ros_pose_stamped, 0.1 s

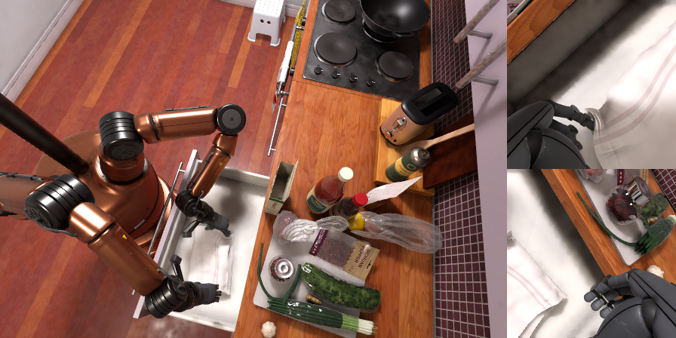R 514 165 924, -15 -21 -97, 55 80 -25, 45, tips 13 11 105, 18 68 105, 4 68 105, -11 68 102. L 363 292 754, 9 -15 -98, -65 -76 6, 49, tips 9 7 104, 17 -73 105, 5 -37 58, -9 -35 52. Camera 549 261 1833, -29 24 -93, 52 85 6
right_pose: {position: {x: 0.5138, y: 0.1648, z: 0.9238}, orientation: {x: -0.295, y: -0.947, z: 0.121, w: 0.040}}
right_gripper: {position: 0.0446}
right_thumb: {thumb_x: 0.0128, thumb_y: 0.0106, thumb_z: 0.1045}
right_index: {index_x: 0.0179, index_y: 0.0679, index_z: 0.1051}
right_middle: {middle_x: 0.0036, middle_y: 0.0678, middle_z: 0.1051}
right_ring: {ring_x: -0.0106, ring_y: 0.0679, ring_z: 0.1024}
left_pose: {position: {x: 0.3625, y: 0.2923, z: 0.7538}, orientation: {x: 0.935, y: -0.344, z: 0.067, w: 0.055}}
left_gripper: {position: 0.0494}
left_thumb: {thumb_x: 0.0086, thumb_y: 0.0070, thumb_z: 0.1039}
left_index: {index_x: 0.0174, index_y: -0.0731, index_z: 0.1053}
left_middle: {middle_x: 0.0054, middle_y: -0.0369, middle_z: 0.0583}
left_ring: {ring_x: -0.0087, ring_y: -0.0346, ring_z: 0.0518}

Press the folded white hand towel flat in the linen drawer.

right_pose: {position: {x: 0.5139, y: 0.1649, z: 0.9237}, orientation: {x: -0.295, y: -0.947, z: 0.121, w: 0.040}}
right_gripper: {position: 0.0448}
right_thumb: {thumb_x: 0.0128, thumb_y: 0.0107, thumb_z: 0.1045}
right_index: {index_x: 0.0178, index_y: 0.0683, index_z: 0.1057}
right_middle: {middle_x: 0.0037, middle_y: 0.0680, middle_z: 0.1050}
left_pose: {position: {x: 0.3619, y: 0.2907, z: 0.7484}, orientation: {x: 0.933, y: -0.350, z: 0.078, w: 0.037}}
left_gripper: {position: 0.0491}
left_thumb: {thumb_x: 0.0082, thumb_y: 0.0062, thumb_z: 0.1038}
left_index: {index_x: 0.0167, index_y: -0.0727, index_z: 0.1053}
left_middle: {middle_x: 0.0055, middle_y: -0.0369, middle_z: 0.0584}
left_ring: {ring_x: -0.0087, ring_y: -0.0341, ring_z: 0.0512}
